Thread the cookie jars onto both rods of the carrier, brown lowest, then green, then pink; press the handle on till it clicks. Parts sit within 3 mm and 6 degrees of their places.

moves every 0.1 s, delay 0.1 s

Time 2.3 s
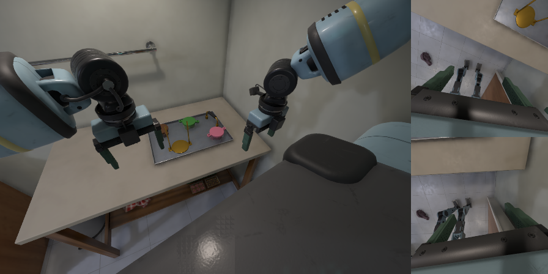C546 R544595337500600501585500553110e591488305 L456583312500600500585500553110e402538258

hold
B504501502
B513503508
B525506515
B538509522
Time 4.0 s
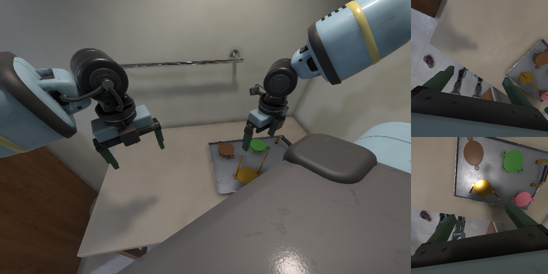C546 R544595337500600500585499553110e592488304 L456583312501600500585500553110e402538257

hold
hold
hold
hold
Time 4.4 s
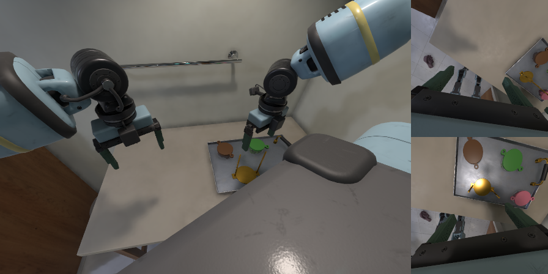C546 R544595337500600501584500553110e591488305 L456583312500600500585500553110e401538258

hold
hold
R495510510500500500490e501513515
R488521521e502528529
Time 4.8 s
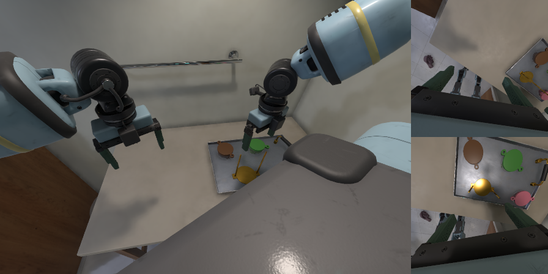C546 R544596337500600501584499554110e591488305 L456583312500600500585500553110e401538258

R485530530e494534536
R483534534
R481535535
R481536534e479535532
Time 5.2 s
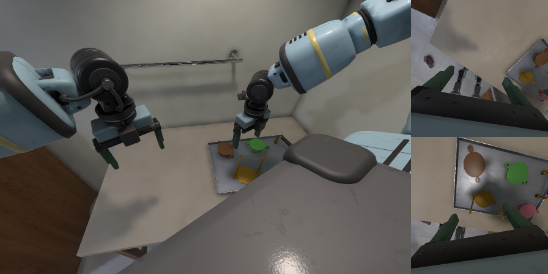C546 R537609350500600500584500554100e588501319 L456583312500600500585500553110e401538258

R482537534
R484539533
R483540531
R484540529
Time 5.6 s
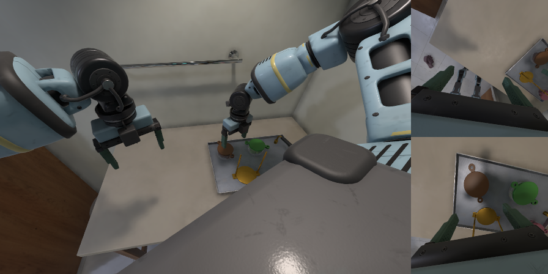C546 R530625364501600500584500554100e577515332 L456583312500600500585500553110e401538258

R488535521
R493526512
R497514506
hold
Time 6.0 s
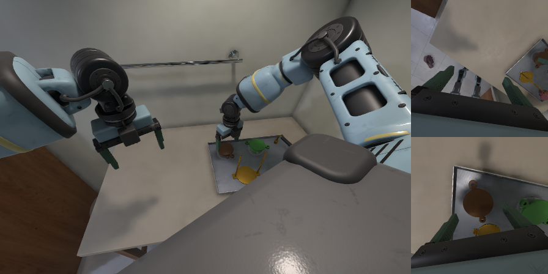C546 R526639372501600500584499554100e568528338 L456583312500600500585500553110e402538258

R499500500
hold
R500502500
R499510500500499500500
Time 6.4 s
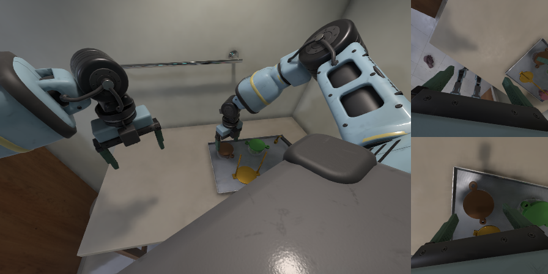C546 R525639372500600501584499554100e567529338 L456583312500600500585500553110e402538258

R498519500
R499523500499499500500
R499522500
R499517500
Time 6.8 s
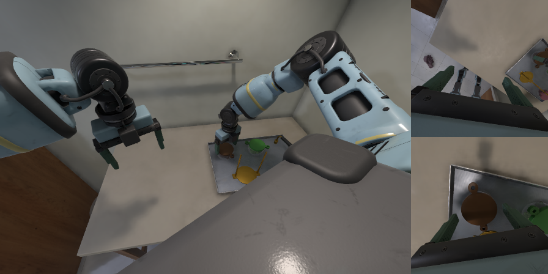C546 R525647372500600500583500555100e565533340 L456583312500600500585500553110e402538258

R500511500501500500460
R500506500501500500460
R500503500500500500460
R500501500500500500460
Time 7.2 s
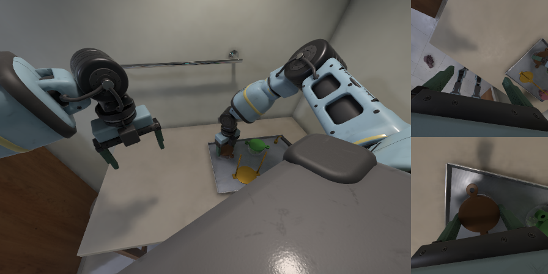C546 R525651372500600500583500555080e563537340 L456583312500600500585500553110e402538258

R500501500500500500490
R501501500500500500490
R501501500500500500490
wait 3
R500486500500499500500
R501469499500497500500
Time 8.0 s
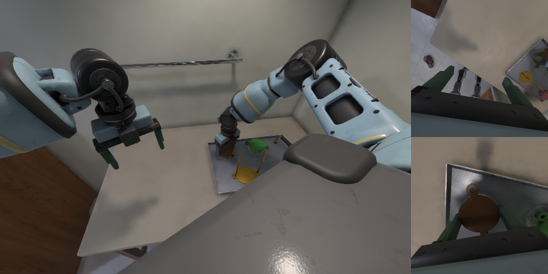C546 R525651372500600500583500555080e563537340 L456583312500600500585500553110e402538258

R501454499500489501500
R504450495500480500500e522470490
R506448492500474500500e526470487
R509449488499470500500e528473485
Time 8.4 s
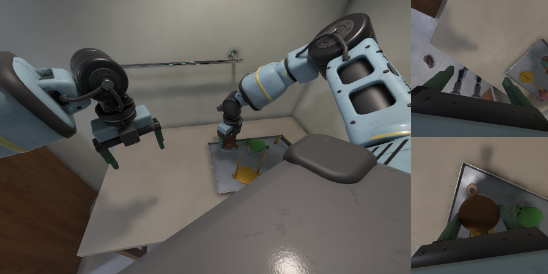C546 R526631371500600501570500571080e571526337 L456583312500600500585500553110e402538258

R513453483499469500500e535477482
R517456478500469500500e539482479 Le501498500
R523465471500469499500
R527473466500469499500
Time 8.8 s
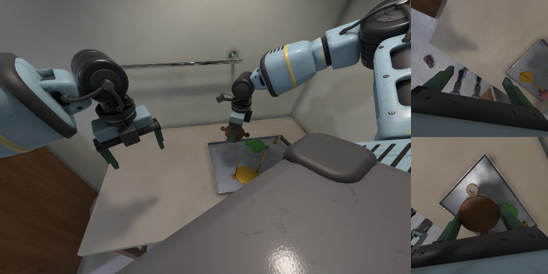C546 R532612363499600500531500595080e585516330 L456584312500600500585500553110e402537258

R529483463500471500500
R530494461500474500500
R524504467500483499500
R516509477499492499500
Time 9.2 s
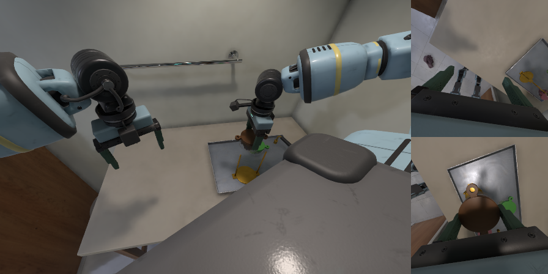C546 R544606347499600501490499600080e607519318 L456583312500600500585500553110e401538258

R509507488
R503503497500499500500
R500500500
hold
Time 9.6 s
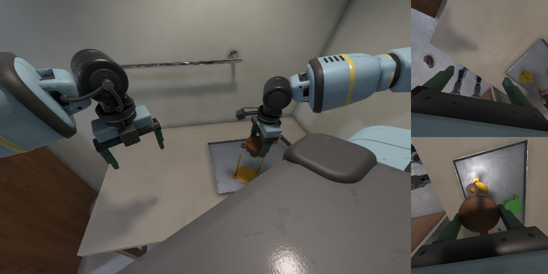C546 R547609342500600500486500599080e613524314 L456583312500600500585500553110e401537258

R500502500
R499510499
R499518498
R499521498
R499521500
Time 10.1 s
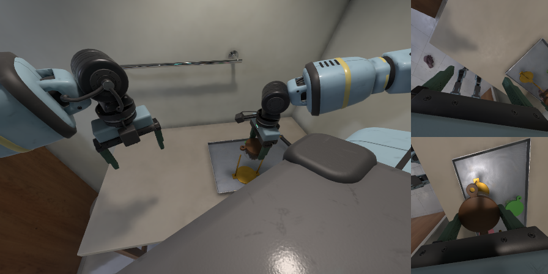C546 R547613342500600500486500599080e612525316 L456583312500600500585500553110e401537258

R500517500
R500513500
R500512500
R500514500
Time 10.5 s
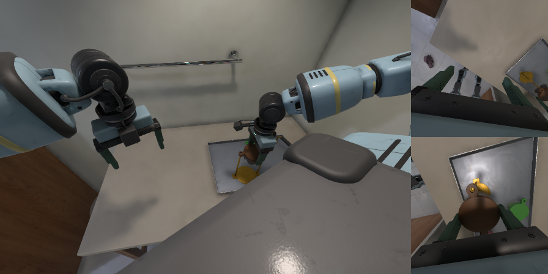C546 R547621342500600500486500599080e609526318 L456583312500600500585500553110e401537258

R500522500
R500530500
R500537500
R500541500
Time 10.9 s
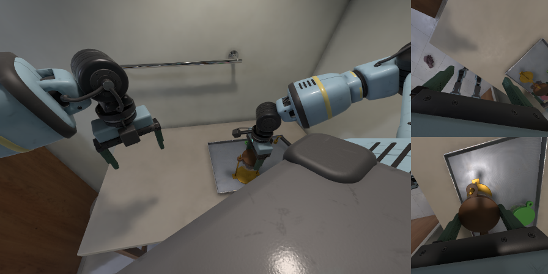C546 R547630342500600500486500599080e605528322 L456583312500600500585500553110e401537258

R499539500
R499533500
R500523500
R501515500
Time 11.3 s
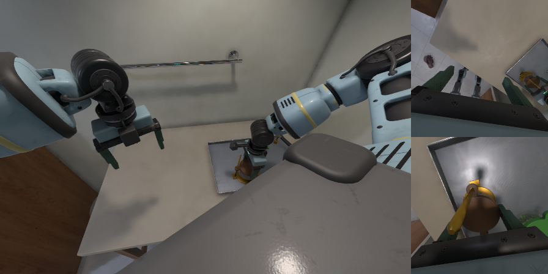C546 R547647342500600500486500599080e596533330 L456583312500600500585500553110e401537258

R500507500
hold
hold
R500501500500501500520
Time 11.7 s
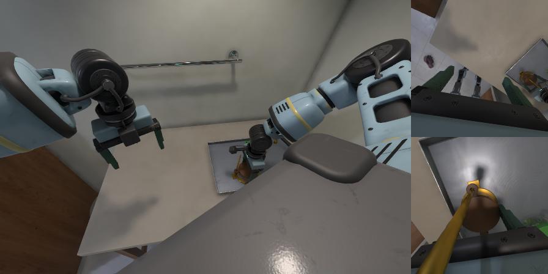C546 R547651342500600500485500599080e594535331 L456583312500600500585500553110e401537258

hold
R500500500500500500500
hold
R500497500
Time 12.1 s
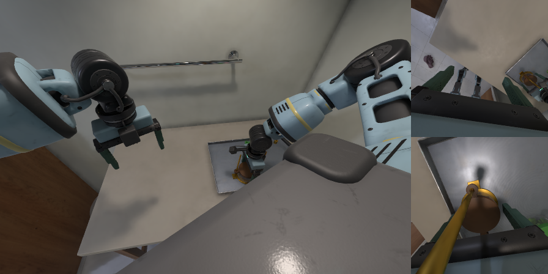C546 R547651342500600500486500599100e594535331 L456583312500600500585500553110e401537258

R500486500
R500472500
R501460500
R501453501500501500500
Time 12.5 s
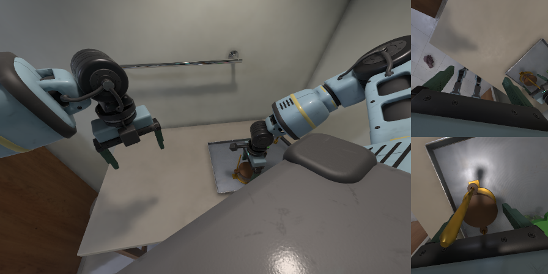C546 R547645342500600500486500599100e597532329 L456583312500600500585500553110e401537258

R502451504500504500500
R504451507499507499500
R508454515499509499500
R512460523500510499500
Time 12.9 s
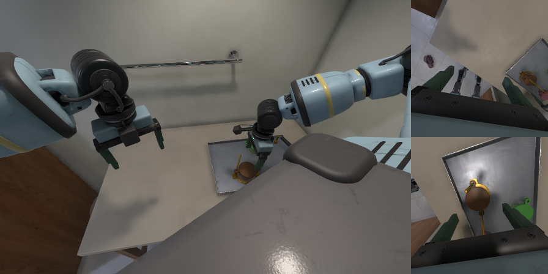C546 R548624344500600500492500600100e608527320 L456583312500600500585500553110e401538258

R517474533500510500500
R521491539499510500500
R522508541499510500500
R520520540500510499500
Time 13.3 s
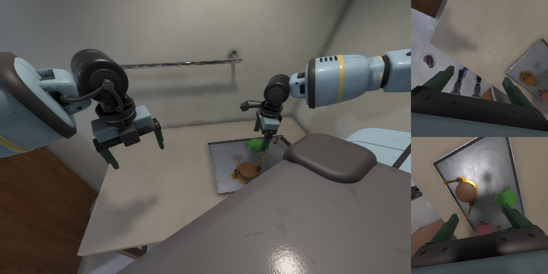C546 R555612357500600500506500600100e612526316 L456583312500600500585500553110e401538258

R518529537501510499500
R516534533501510500500
R515539528500509500500
R512541523500507500500
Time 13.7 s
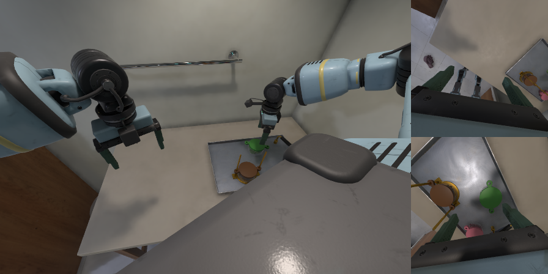C546 R563623372500600499521501598100e606529322 L456583312500600500585500553110e402537258

R507536515501505500500
R503527507
R501514503
R501505500
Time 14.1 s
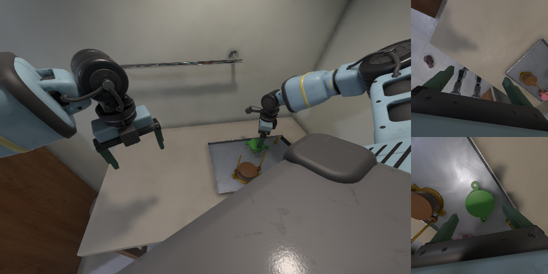C546 R566638379500600499529500596100e598535329 L456583312500600500585500553110e401537258

hold
hold
R500510500
R500520501
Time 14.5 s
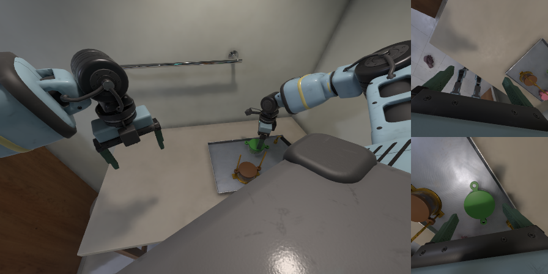C546 R567639380500600500529500596100e598535329 L456583312500600500585500553110e401537258

R500524501
R500522500
R500516499
R500510500501500500460
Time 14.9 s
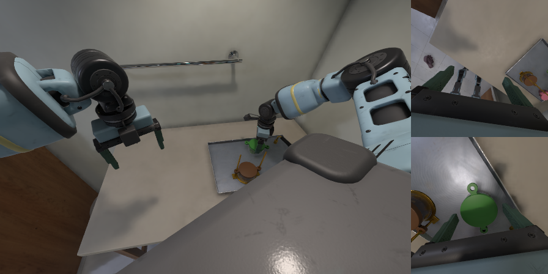C546 R567649380500600500528500596100e594540332 L456583312500600500585500553110e401537258

R499506500501500500460
R500504500500500500460
R500501500500500500460
R500501500500500500490
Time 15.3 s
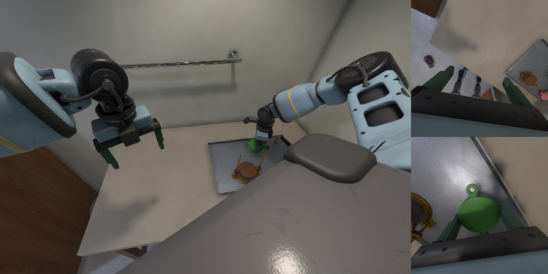C546 R566652380500600500528499596080e593541333 L456583312500600500585500553110e402537258

R500501500500500500490
R500501500500500500490
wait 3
R500485500
R500468499500499500500
R499453497500495500500
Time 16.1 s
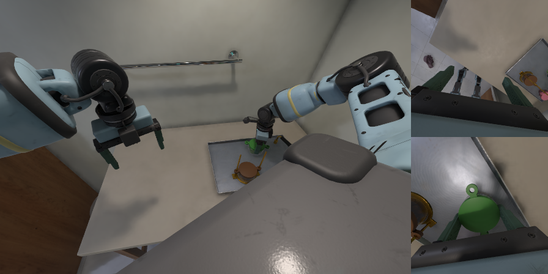C546 R566649379500600500528499596080e594540332 L456583312500600500585500553110e402538258

R497447493499492500500
R494446489500490500500
R492449484500489499500
R488452476500488499500e521487480 Le499500500
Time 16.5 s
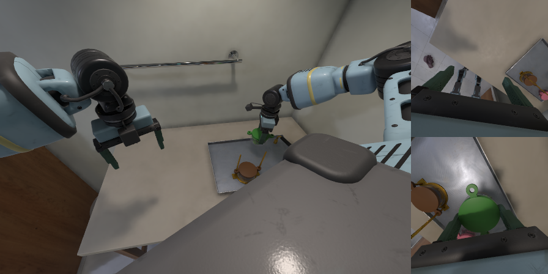C546 R565628377500600501519499598080e604531324 L456583312500600500585500553110e401537258

R484456469499488500500e518489481
R481465462499488500500e517496483
R478474457499488500500
R477486453499489500500
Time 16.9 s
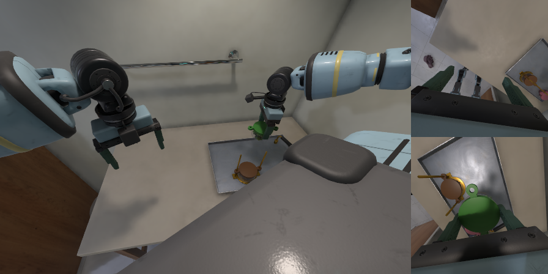C546 R559609364500600501501499600080e612527316 L456583312500600500585500553110e402537258

R477496453500490500500
R480504461500493500500
R486509473
R493507487
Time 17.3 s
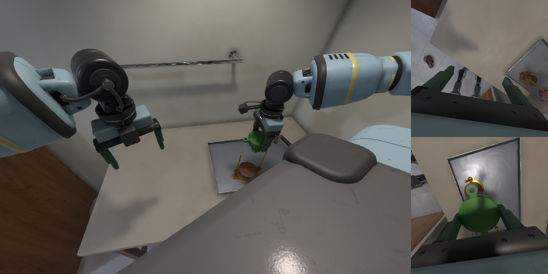C546 R549607345500600501487499599080e615527313 L456583312500600500585500553110e401537258

R498503496
hold
hold
R499509500
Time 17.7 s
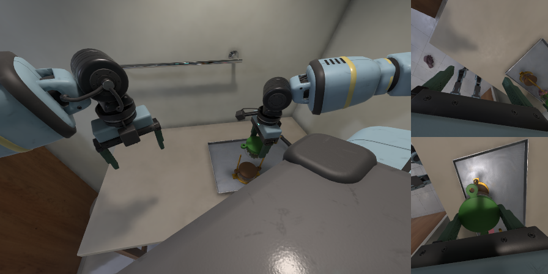C546 R547609342500600500487500599080e614527314 L456583312500600500585500553110e401537258

R499518500500499500500
R499522500
R499521500
R500518500
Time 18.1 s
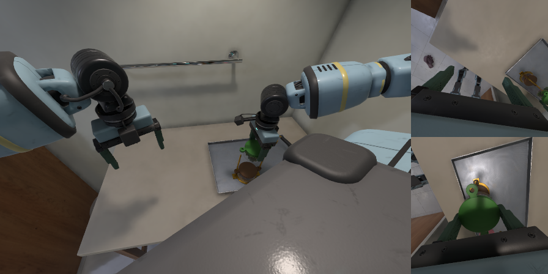C546 R547615342500600500486500599080e612527316 L456583312500600500585500553110e402537258

R500513500
R500512500
R500514500
R500520500
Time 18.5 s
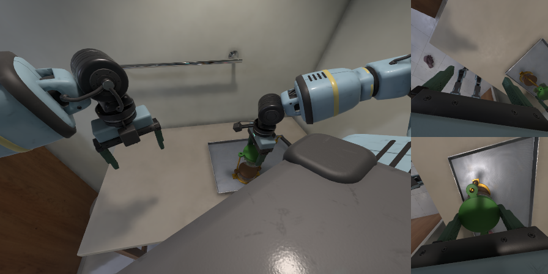C546 R547622342500600500486500599080e609528319 L456583312500600500585500553110e401537258

R500526500
R500529500
R500528500
R500522500
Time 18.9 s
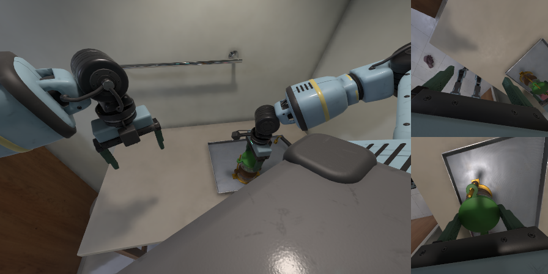C546 R547632342500600500486500599080e604529323 L456583312500600500585500553110e402537258

R500513500
R500505500
hold
hold
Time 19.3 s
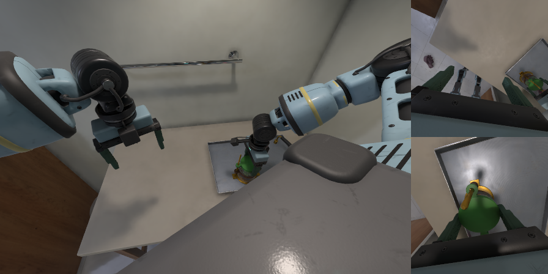C546 R547639342500600500486500599080e601531326 L456583312500600500585500553110e402537258

R500500500500500500520
hold
hold
hold
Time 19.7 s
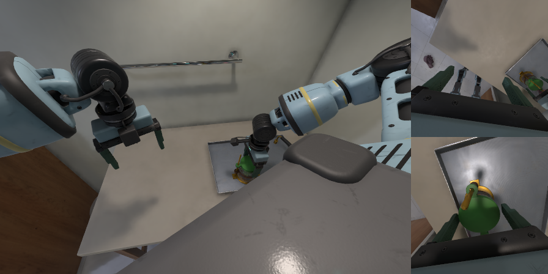C546 R547639342500600500486500599100e601531326 L456583312500600500585500553110e401537258

R500494500
R500483500
R507476501
R519479502
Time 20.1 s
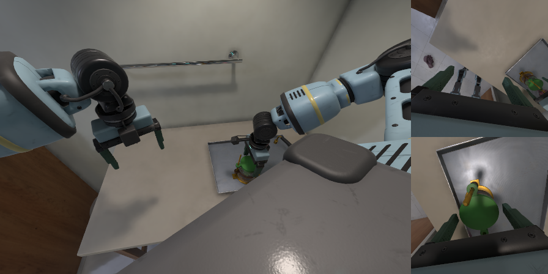C546 R547636342500600501486499599100e603530324 L456583312500600500585500553110e402537258

R526487502500499500500e535519471
R524494502499498500500e531525475 Le500503501
R520498502499498499500e518512482
R518501501500498499500e506492492 Le500502501
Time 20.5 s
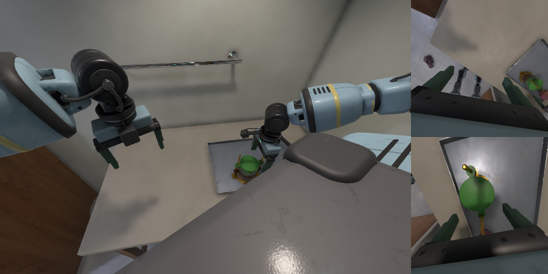C546 R555629343499600500484500599100e616537314 L455583313500600500585500553110e401537258

R518497503501498500500e497472496
R526501502500497500500e496469495
R538502505500496500500e499469490
R548504505500495500500
